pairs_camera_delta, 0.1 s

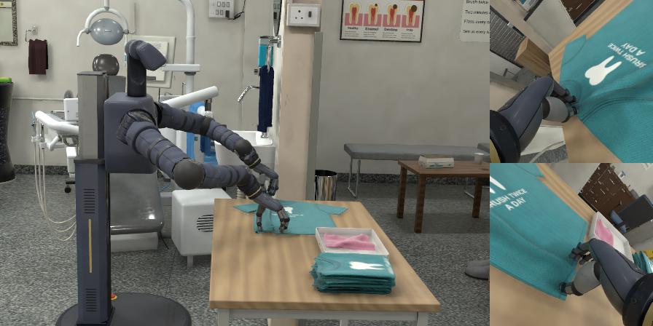R 93 229 2237, 1 98 21, 100 -1 3, 58, tips 15 9 125, 21 82 125, 4 84 125, -12 80 122, -27 80 110. L 97 132 2596, 0 98 21, -100 1 -3, 0, tips 16 -37 125, 22 -51 126, 3 -52 126, -13 -47 122, -28 -49 109. Base. Camera 705, 3 -98 -21

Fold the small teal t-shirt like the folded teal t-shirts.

R: position x=+0 y=+2 z=+0 rotation rx=+0.0 ry=+0.1 rz=-0.3 grip=-3 thumb thumb_x=+0 thumb_y=+1 thumb_z=+0 index index_x=+0 index_y=+0 index_z=+0 middle middle_x=+0 middle_y=-2 middle_z=+0 ring ring_x=+0 ring_y=-3 ring_z=+0 little little_x=+0 little_y=-1 little_z=-1 | L: position x=+0 y=+0 z=+0 thumb thumb_x=+4 thumb_y=-40 thumb_z=-21 index index_x=-4 index_y=+24 index_z=-12 middle middle_x=+1 middle_y=+12 middle_z=-7 ring ring_x=+0 ring_y=+0 ring_z=+0 little little_x=+0 little_y=+0 little_z=+0 | base forward=+0 left=+0 turn_left=+0.0
